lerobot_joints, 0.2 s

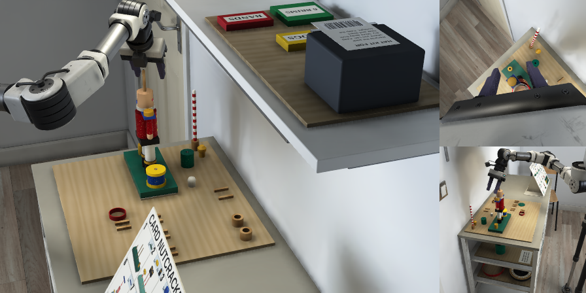R joints 58 96 -75 109 -76 72 -6, 751 70 290, 25 43 -87, 86 -51 -1, 56. Torso joints 678. Base. Camera 351 -1685 1044, 28 83 -48, 95 -32 -1
{"j1.pos": 58.2, "j2.pos": 95.7, "j3.pos": -75.2, "j4.pos": 109.5, "j5.pos": -76.2, "j6.pos": 72.4, "j7.pos": -6.0, "grip.pos": 51, "t1.pos": 678.1, "forward.pos": 0.0, "left.pos": 0.0, "turn_left.pos": 0.0}

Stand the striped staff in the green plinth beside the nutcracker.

{"j1.pos": 51.0, "j2.pos": 96.6, "j3.pos": -77.0, "j4.pos": 102.5, "j5.pos": -77.3, "j6.pos": 71.7, "j7.pos": -6.0, "grip.pos": 27, "t1.pos": 678.1, "forward.pos": 0.1, "left.pos": -0.1, "turn_left.pos": 0.0}
